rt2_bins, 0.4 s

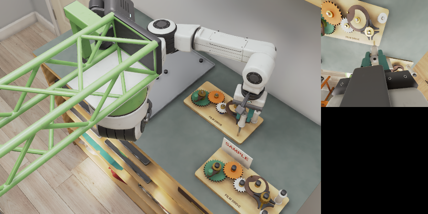R 722 -146 963, 0 0 -100, 39 -92 0, 24. Base. Camera 50 -431 1916, 42 43 -80, 70 -71 -2

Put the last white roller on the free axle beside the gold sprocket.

0 128 128 120 128 128 128 255 128 128 128
